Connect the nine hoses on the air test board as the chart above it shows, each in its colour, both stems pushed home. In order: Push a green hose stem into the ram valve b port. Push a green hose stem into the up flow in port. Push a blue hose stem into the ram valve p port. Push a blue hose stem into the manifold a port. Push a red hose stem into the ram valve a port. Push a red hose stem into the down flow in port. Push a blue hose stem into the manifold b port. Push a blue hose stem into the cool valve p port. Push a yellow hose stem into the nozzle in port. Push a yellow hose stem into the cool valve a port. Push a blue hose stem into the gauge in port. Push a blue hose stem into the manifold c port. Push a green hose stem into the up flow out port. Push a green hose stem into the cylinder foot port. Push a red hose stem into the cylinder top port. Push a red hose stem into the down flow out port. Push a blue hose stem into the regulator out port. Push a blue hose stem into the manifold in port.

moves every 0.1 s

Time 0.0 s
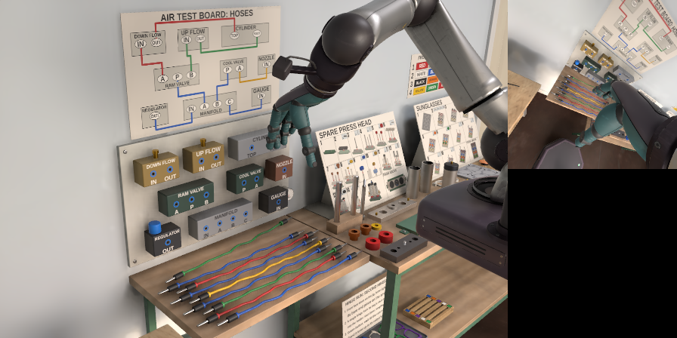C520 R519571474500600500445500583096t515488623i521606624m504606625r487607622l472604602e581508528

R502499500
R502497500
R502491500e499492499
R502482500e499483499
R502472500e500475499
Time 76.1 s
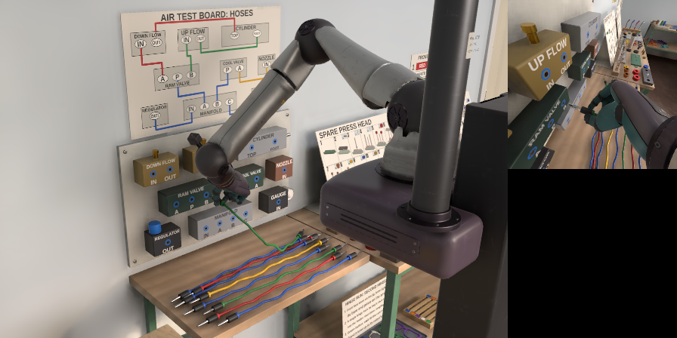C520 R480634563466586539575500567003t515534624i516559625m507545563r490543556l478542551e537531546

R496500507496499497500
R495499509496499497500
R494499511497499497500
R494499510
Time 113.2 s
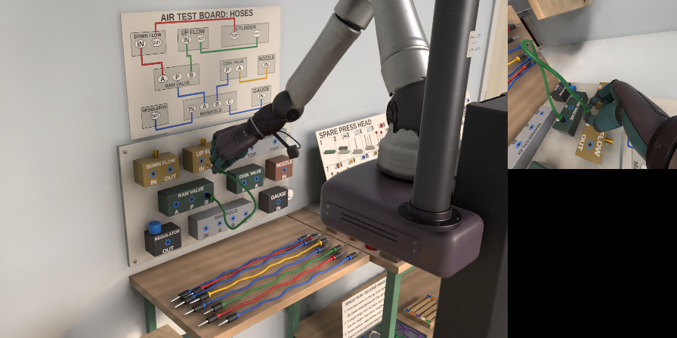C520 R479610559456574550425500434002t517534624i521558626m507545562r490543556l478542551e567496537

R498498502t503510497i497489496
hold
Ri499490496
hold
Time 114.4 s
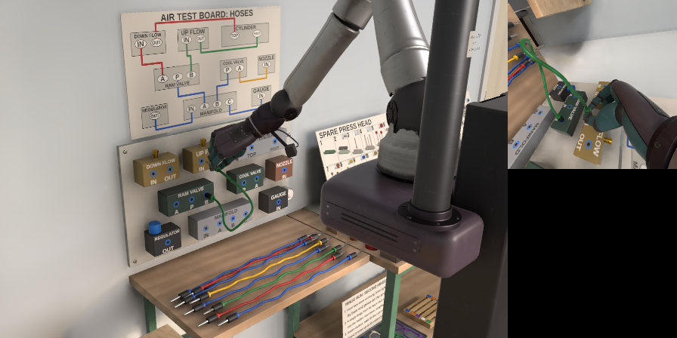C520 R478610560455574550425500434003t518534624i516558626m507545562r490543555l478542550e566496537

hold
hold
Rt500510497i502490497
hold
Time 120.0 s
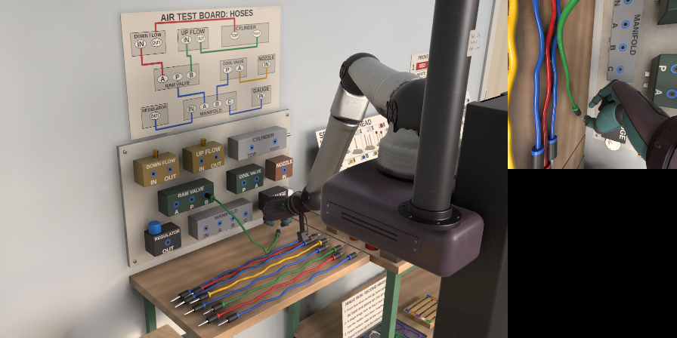C520 R519674608509571570401500513008t515530624i515564626m506543575r490540566l478539559e565551557

R500504499
R500510499500501500500
R500516499
R500519499
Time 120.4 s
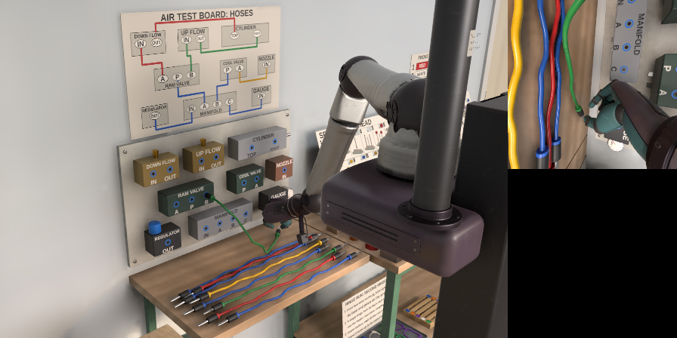C520 R519676608510571570401500514008t515530624i515564626m506543575r490540566l478539559e564553557

R500518499
R500514499
hold
hold
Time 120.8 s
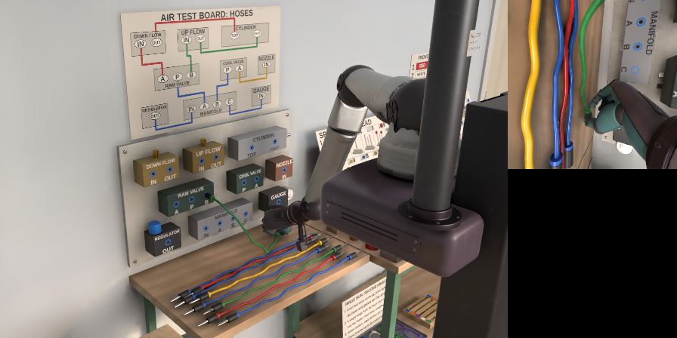C520 R519681608510571570401500514008t515530624i515564626m506543575r490540566l478539559e564558557

R501501499
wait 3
Ri499500499
Rt500504500i500493499
Ri500494500
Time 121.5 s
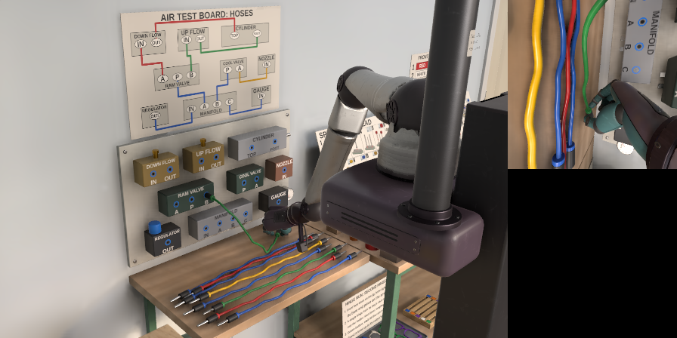C520 R519682608510571570401500514007t515531624i515563625m506543575r490540566l478539559e564559557

Rt500504500
Rt501500500i500498499
Rt501507498i502492497m500500499r500501499l501500499
Rt501513495i502486494m500500497r500500497l501500497
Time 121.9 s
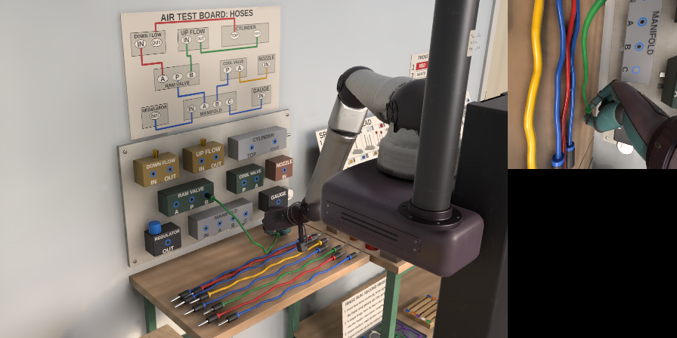C520 R519682608510571570401500514004t515533624i516559625m506543574r490540566l479539559e564559557

Rt501511497i502490497
Rt500507498i501493498m500500497r500500497
Rm500500497r500500497l500500498
Rt501508498m500500497r500500497l500500498
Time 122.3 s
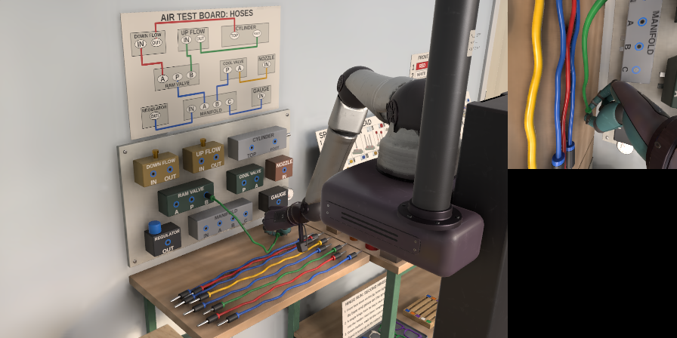C520 R519682608510571570401500514003t515533624i516559625m506544571r490540562l479540556e564559557

Rm500500497r500500497l500500498
Rm500500497r500500497l500501498
hold
R500498499m500500497r500501498l500501498
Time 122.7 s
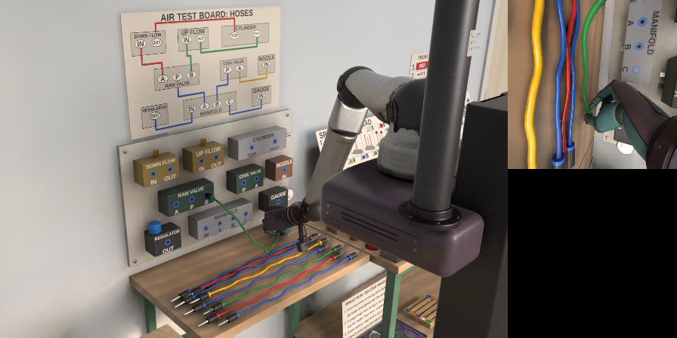C520 R519682608510571570401500514003t515533624i516559625m507544567r491540559l479540553e564559557

R500495499
R501490499m500500497l500501498
R501485498m500501498r499501499
R502483498
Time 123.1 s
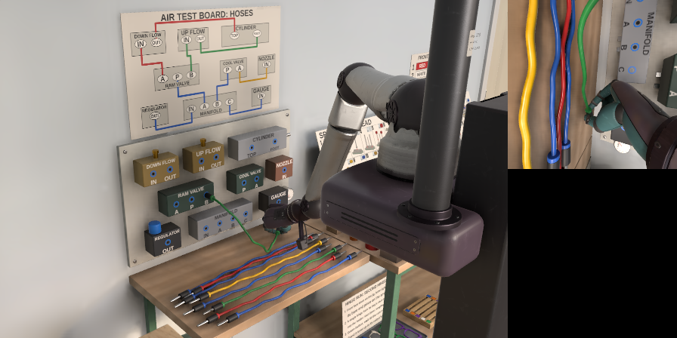C520 R519680607510571570401500514003t515533624i516559625m507544564r490541557l478541551e564556557

R502484498
R502488498m500500499r500501499
hold
hold
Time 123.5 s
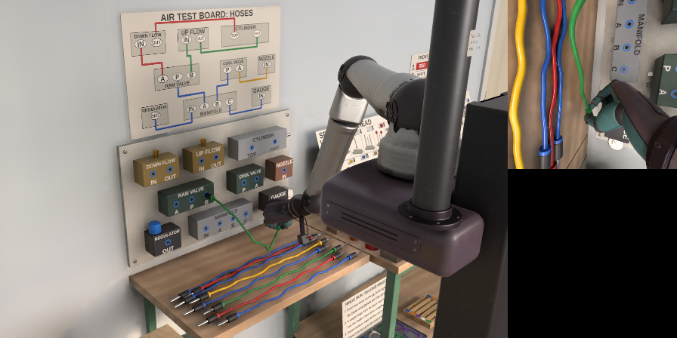C520 R519676607510571570401500514003t515533624i516559625m507545563r490542556l478542551e564552557

hold
hold
R499496495500499500500t501509497i501492497r500501500
R498491489500497500500i501491497
R495481478500492500500t501510497
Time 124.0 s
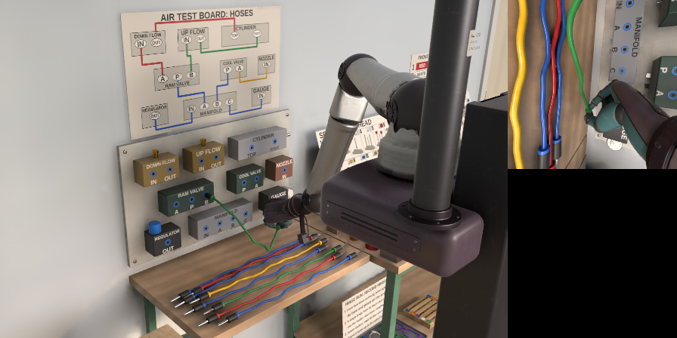C520 R519674606509571570401500513003t515534624i516559625m507545563r490543556l478542551e564551557

R491472467499488500500e507470499
R486462459499484500500e509463498
R481454456499482501500t501511497i502490497e507455495
R476449456499480501500t501513496i502488496e503450492
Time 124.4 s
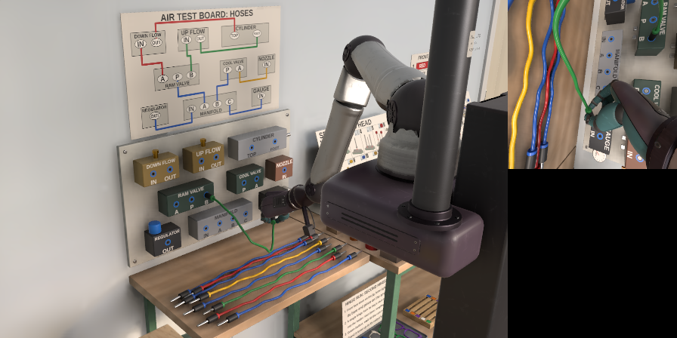C520 R514663594498571570400500497003t515534624i516559625m507545563r490543556l478542551e566541557

R473447457499479500500t502515495i503485495e501448489
R471446459498479500500t502517494i503483493e501449487
R469445461498479500500t502519493i503481492e502449485
R469445462498479500500t503521492i503479491e504451483
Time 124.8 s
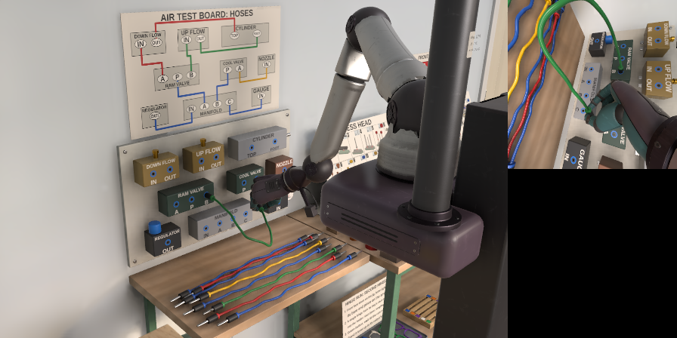C520 R505647581482572567403500475002t515534624i516558625m507545563r490543556l478542551e566525553

R468445462499479500500e505453481
R468445463499479499500
R468444463499479499500
R468444463498479499500
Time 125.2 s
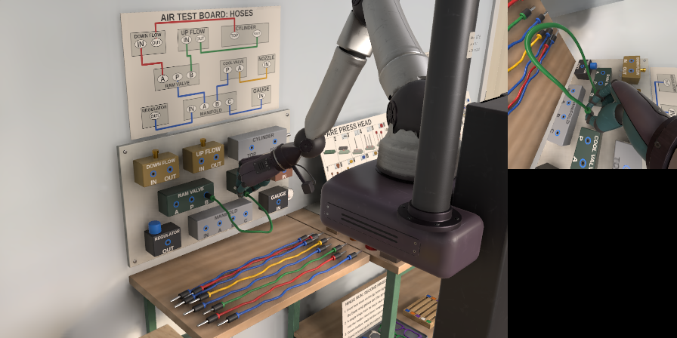C520 R494630570469573561411500454001t513535623i520558625m507545563r490543556l478542551e567511547

R468445463498479499500
R469449467499481499500t506520492
R470454472499484500500
R473464482499488500500t508520492
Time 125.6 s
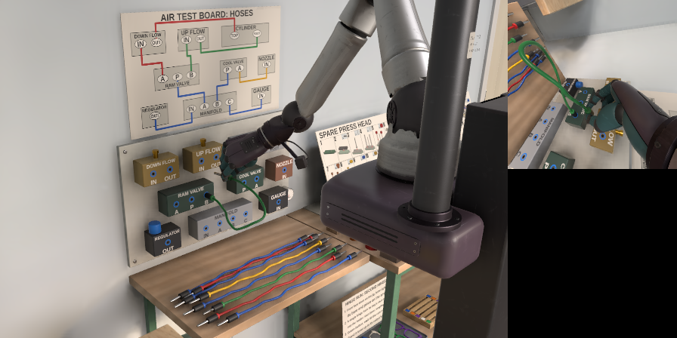C520 R484615560458574553422500438001t513535623i520558625m507545563r490543556l478542551e570499540

R477475492
R482485501500496500500t507518494i499481492
R488493504500498500500t507516495i499483493r500501499
Rt506509497i498490496
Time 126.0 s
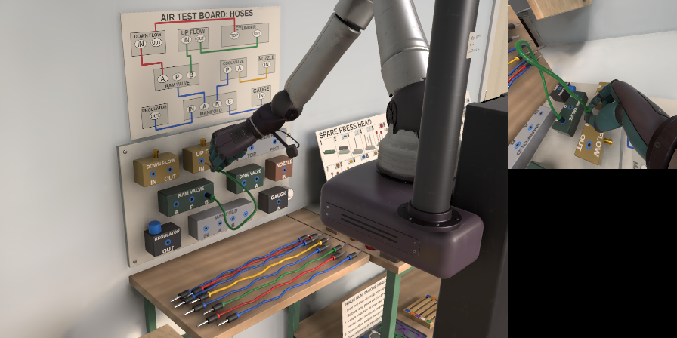C520 R478610559456574550425500434002t517534624i517558625m507545563r490543556l478542551e567496537

R498499502i500492497
Rt502509497
hold
hold
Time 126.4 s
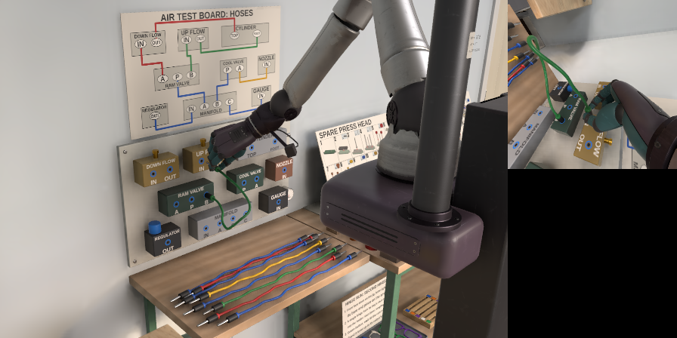C520 R478610560455574550425500434003t519534624i516559625m507545563r490544556l478542551e567497537

hold
Rt499509497
hold
hold
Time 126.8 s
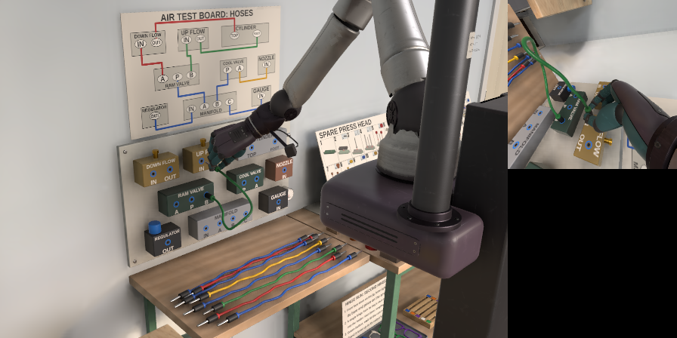C520 R478610560455574550425500434003t517534624i516559625m507545563r490544556l478542551e567497537

R500498502500497500500
R499498504499494500500e496501501
R497498507499490499500e490501500
R496499508498488498500
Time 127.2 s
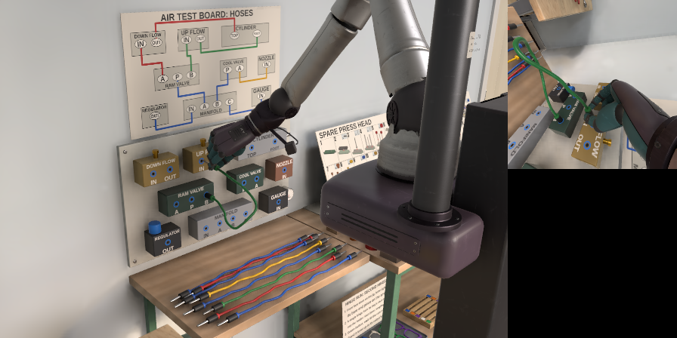C520 R477609561452575547430500429003t517534624i516559625m507545563r490544556l478542551e566497537

R495499510i501490497
R495499509499494499500t501509498i501491497
R495499507
R496500505
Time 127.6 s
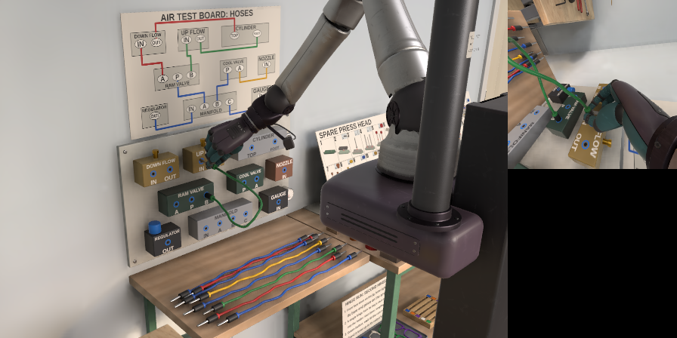C520 R475610564451576542435500424003t517534624i516559625m507545563r490544556l478542551e561497537

R497499504t500510497i501490497
R498500503500500500500t500512496i502488496
Rt499514495i503485495
Rt499509497i502491497
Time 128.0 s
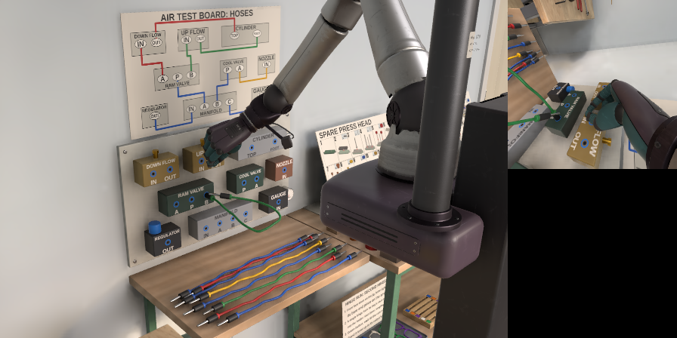C520 R474610565450576542435500424000t517541622i517552623m507545563r490544556l478542551e560498537

Rt499508497i501491496
Rt498497502i499502502m499499511r500497510l501497509
Rt498498502
hold
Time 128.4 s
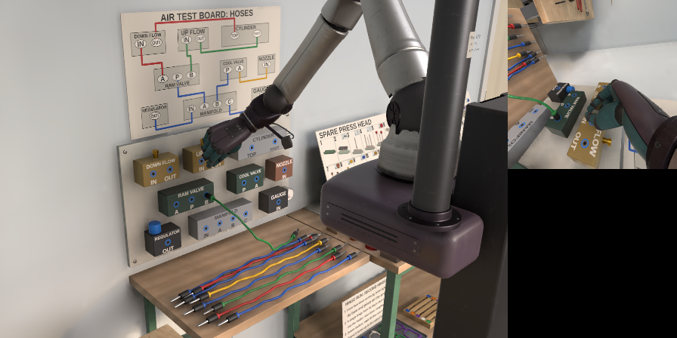C520 R474610565451576542435500424000t515539624i516554625m506543572r490541564l479538559e560498537

Rt499502501i500497501
Rt500504500
Rt500504500
Rt501508498i501493498l500501499
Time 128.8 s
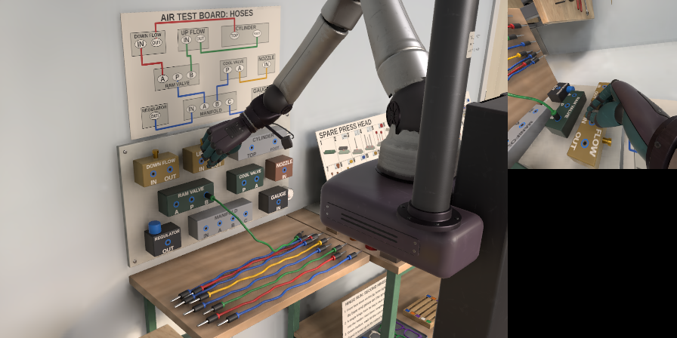C520 R474610565451576542435500424000t515540625i516553626m506544574r490541566l479539560e560498537

Ri501492498m501500497r500500497l501500497
Rt501504498i501495498r500500498l501500498
R504503502500502500500t500501499i500499499m500500498
R509508505500505500500t500495499i499507500m500500502r500500501l500500501
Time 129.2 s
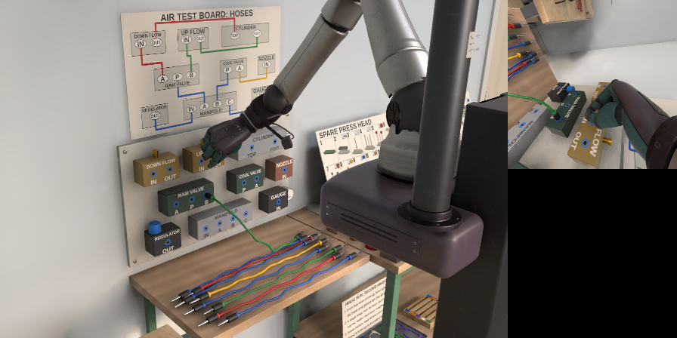C520 R475610565451576543434500425000t515538625i517550625m506544571r490541564l480539558e560498537

R517516510500511501500t500492500i498516502m500500503r500500502
R524524515501516501500t500492500i498513500m500500503
R530530520501521501500i499507499l500500501
R534535522501524501500i500501499
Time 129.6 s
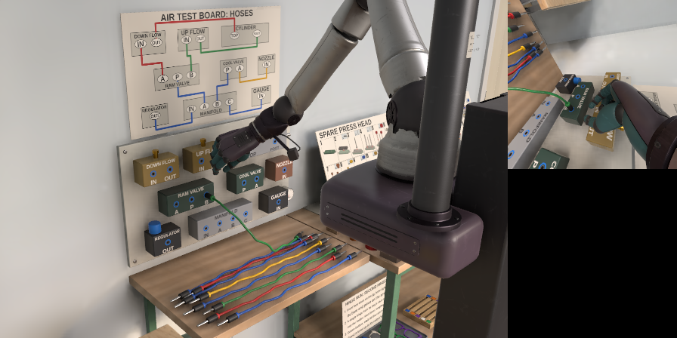C520 R482617570458575551423499437007t515531624i515563625m506544574r490540565l479539559e567502542

R536537523501525501500
R537539522501525500500
R537539523502525500500
R537540525502526500500
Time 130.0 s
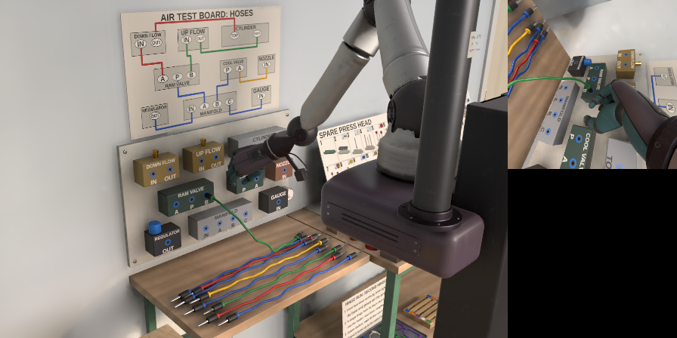C520 R493629578472575560409499459008t515530624i515563625m506544575r490541566l479539559e574511548

R537539526503526500500
R538538527503527499500
R538538527503526499500e480525510
R537537527503526499500e483529510
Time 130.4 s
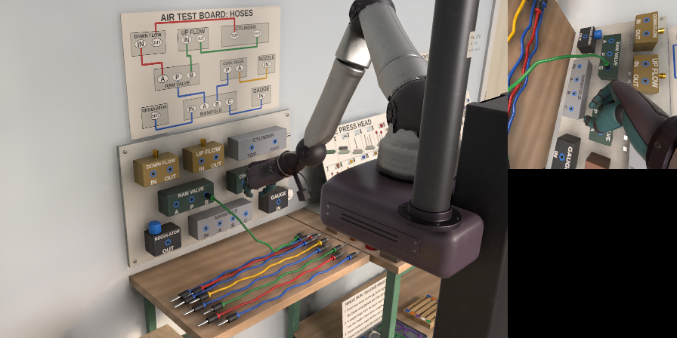C520 R503640586488574567402499482008t515530624i515563625m506544575r490541566l479539559e567517550

R536538526502526500500
R536538526502526500500
R536538526502526500500
R535538526502526499500
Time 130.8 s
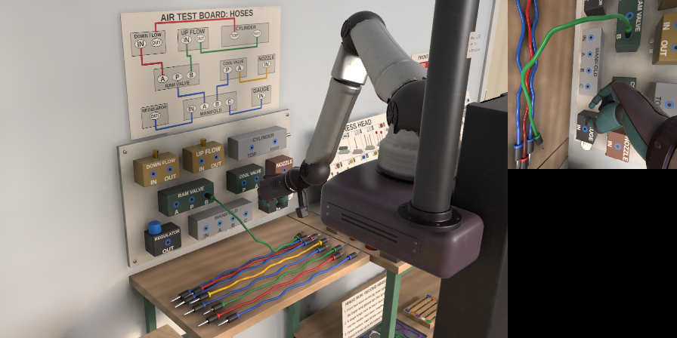C520 R515652594506573569400500509008t515530624i515563625m506544575r490541566l479539559e564527553

R536539527502525499500
R537539528502524499500e495542508
R537539527502521500500
R537538526502517500500
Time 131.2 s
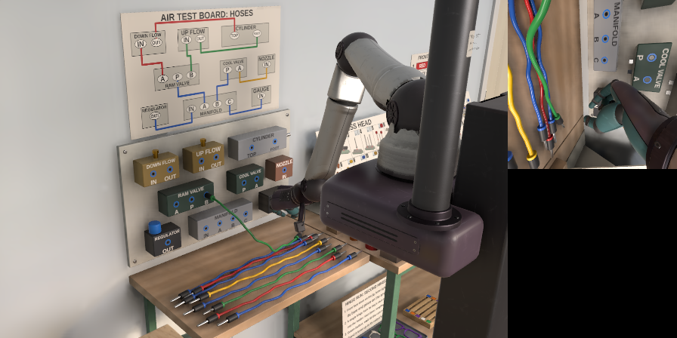C520 R528665604526571565407500537008t515530624i515563625m506544575r490541566l479539559e562539556

R531532522
R524524517501506500500
R515514510
hold
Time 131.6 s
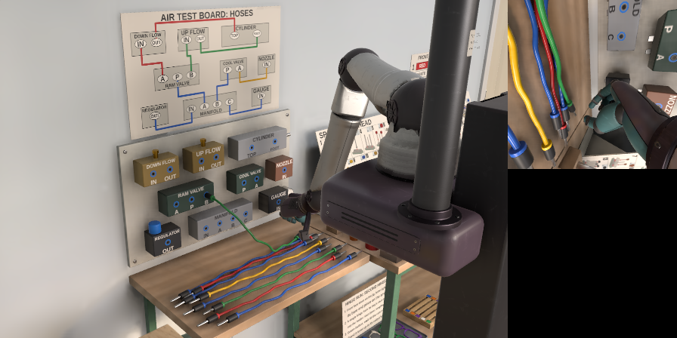C520 R535673609530571564410500543008t515530624i515563625m506544575r490541566l479539559e564548557

hold
hold
hold
R500504499
R500510499
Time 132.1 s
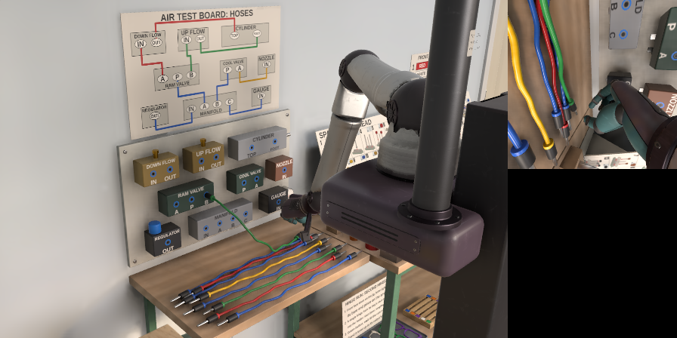C520 R536674609531571564410500543008t515530624i515563625m506544575r490541566l479539559e564549557

R500517499
R500520499
R498518499
R496514501
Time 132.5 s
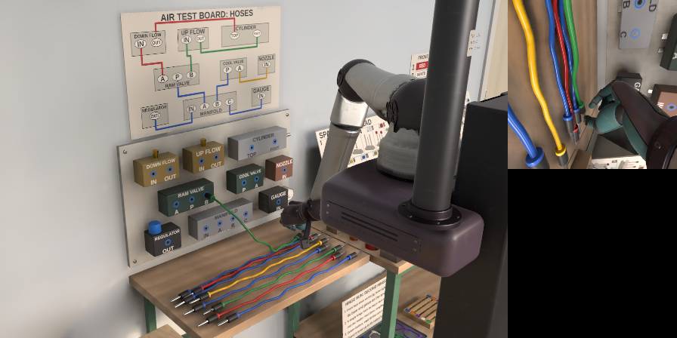C520 R535680609531571564410500543008t515530624i515563625m506544575r490541566l479539559e563554557

R493508502
R490504504e495507499
R487501505e495504499
R487498506
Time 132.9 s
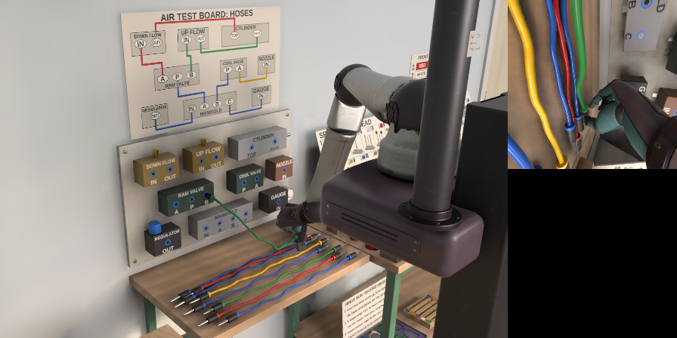C520 R532681611531571564410500544008t515530624i515563625m506544575r490541566l479539559e562557557

R489493504
R493488500
R494483492
R494481485
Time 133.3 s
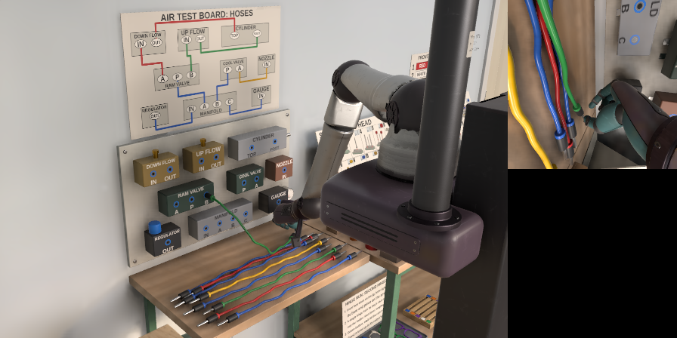C520 R529678611530571564410500543008t515530624i515563625m506544575r490541566l479539559e561555557

R493482481
R494484482
R496489487
hold
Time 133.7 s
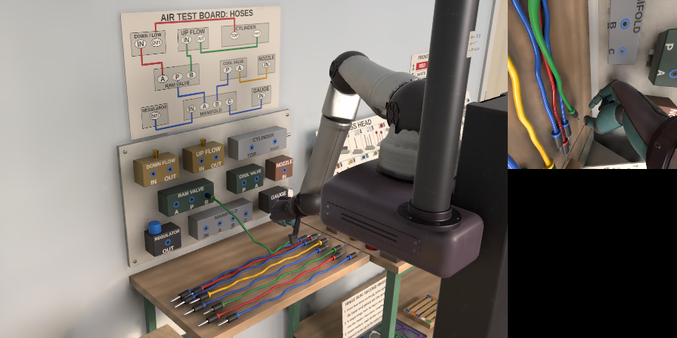C520 R528674606530571564410500543008t515530624i515563625m506544575r490541566l479539559e559550556

R499497496
hold
hold
hold
R502503497500497499500
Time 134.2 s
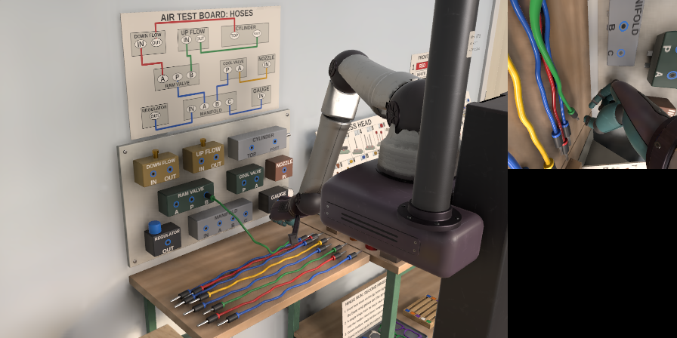C520 R527673605530571564410500543008t515530624i515563625m506544575r490541566l479539559e558549556

R503507494500495499500
R505511491500493500500
R504513491500493500500
R502514493
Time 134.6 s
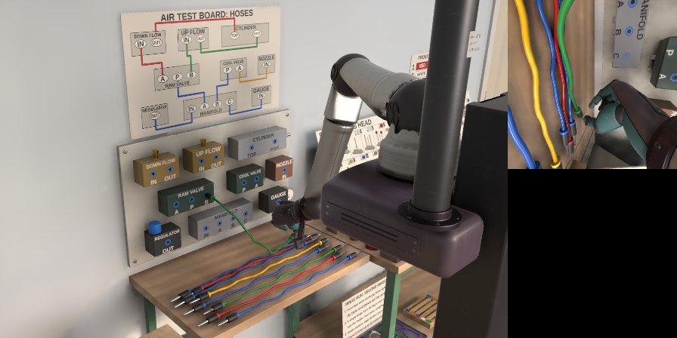C520 R528677603527571566407500537008t515530624i515563625m506544575r490541566l479539559e560551557

R501513496
R500511498
R501508499e503509500
R502507499
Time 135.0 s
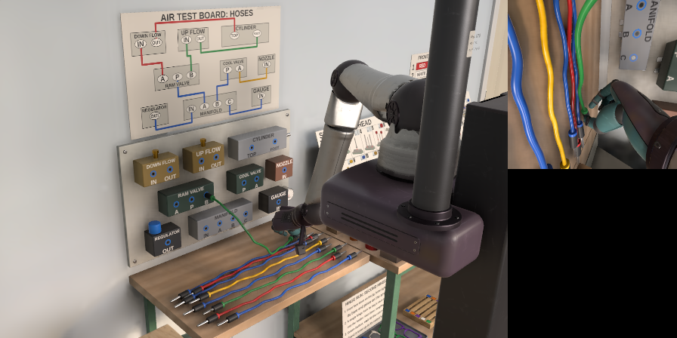C520 R528680603526571566407500536008t515530624i515563625m506544575r490541566l479539559e560555557

R502506499
hold
hold
hold
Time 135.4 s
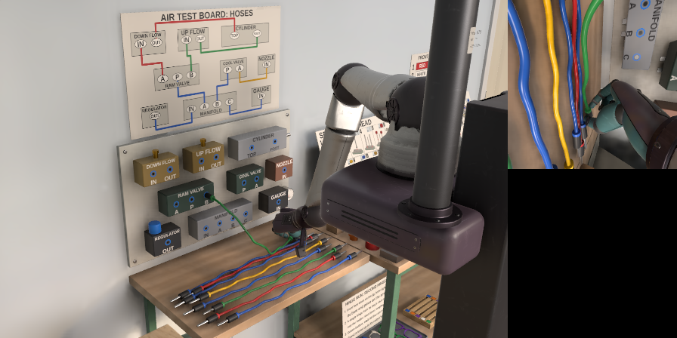C520 R528682603526571566407500536008t514530624i515563625m506544575r490541566l479539559e561557557

hold
hold
Rt501505500i501496500
hold
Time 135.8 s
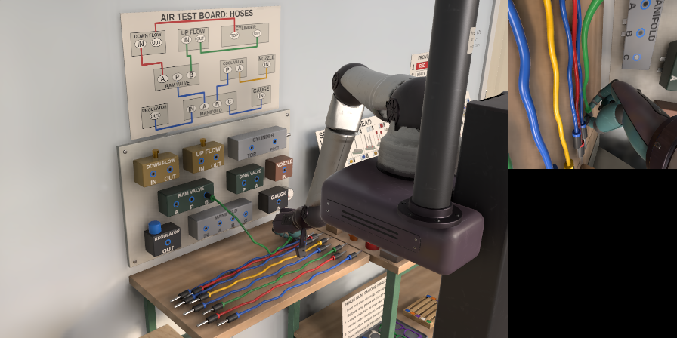C520 R529682603526571566407500536005t515532624i516561625m506544574r490541566l479539559e561557557

Rt500505500i500495500
Rt500502499i500498499
R500500500t501508497i501492497m500500498r500500499l500501499
Rt502511496i502490496m500500497r500500497l500500497
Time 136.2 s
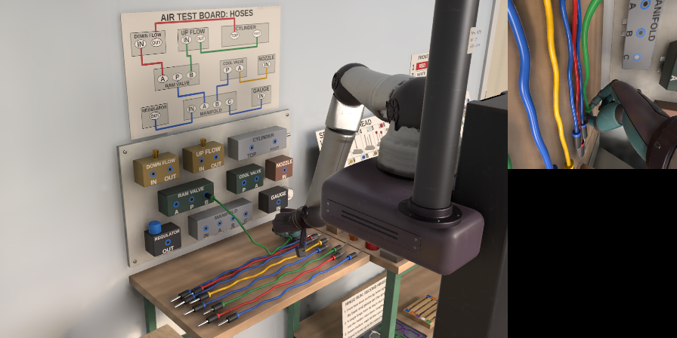C520 R528682603526571566407500536003t515534624i516559625m506544574r490541565l479539559e561557556

Rt501509498i501493498l501500497
Rt501508498m500500497r500500497l501500497
Rm500500497r500500497l501501498
Rm500500497l500500498
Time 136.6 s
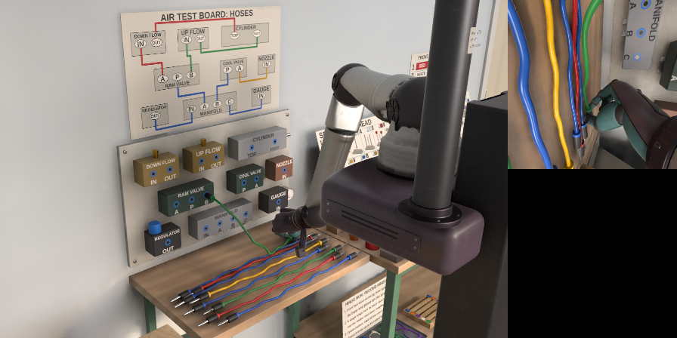C520 R528682603526571566407500536003t515534624i516560625m506544569r490540561l479540555e560557557

Rm500500497r500500497l500500498
hold
Rm500500497r500501497l500501498
R501499499
R501497499m500500497r499501498
R501494499i501492498m500500497r499501499l500501499
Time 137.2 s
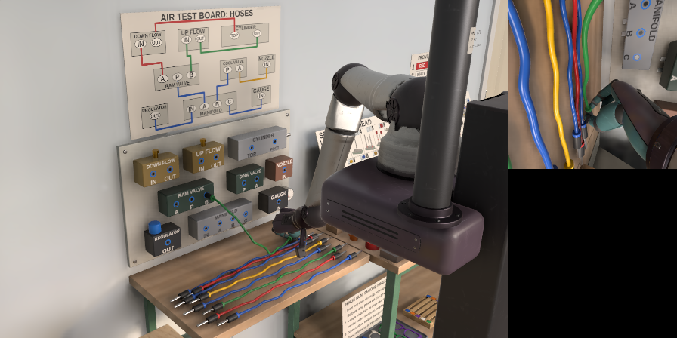C520 R528682603526571566407500536003t515534624i516560625m507544566r490541557l479540552e560557557

R501488498
R502483498
R502483498m500501499r500501499l500501499
R502486498
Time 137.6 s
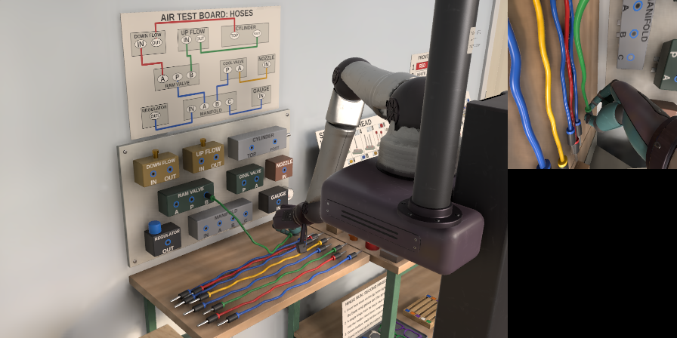C520 R529678602526571566407500536003t515534624i516559625m507544563r490542557l478541552e561553557

R501490498
hold
hold
hold
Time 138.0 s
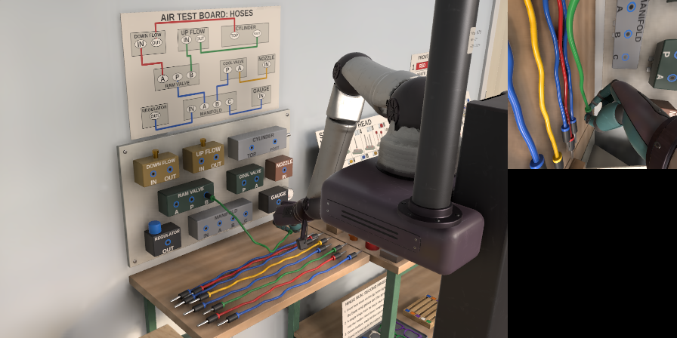C520 R529676602526571566407500536003t515534624i516559625m507545563r490543556l478542551e561550557

hold
R499496496500498500500
R496490492500495500500t501510497i502490496
R488479484500490500500t500511497i502489496
R481469477500485500500i502489496e501469498
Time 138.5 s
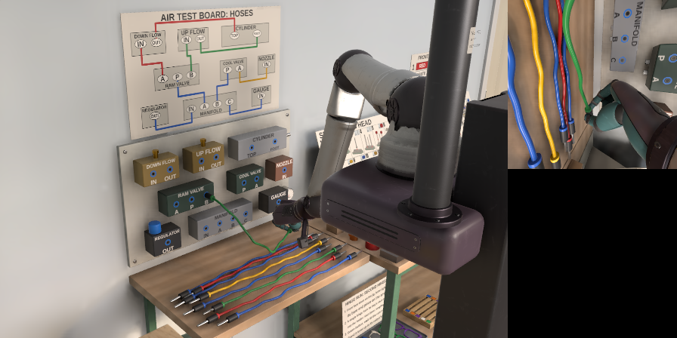C520 R528674601524571567406500534003t515534624i516559625m507545563r490543556l478542551e561548557

R473459470500480501500t501512496e503461497
R468453466499477501500t502513496i502488496e501453494
R466448464499475501500t502516495i502485495e502451492
R464447463499474500500t503518494i503483494e501449489
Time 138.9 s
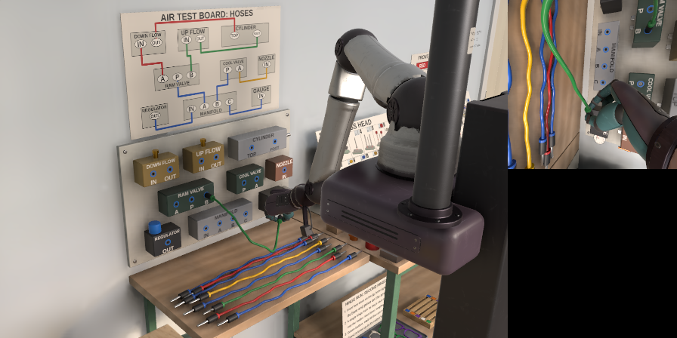C520 R518660591507571570401500511003t514535624i516559625m507545563r490543556l478542551e561535555

R464447463499474500500t503520492i503480492
R464447463499474500500t503523491i503478490
R464447463499474500500t504525490i503476489
R463446464499473500500
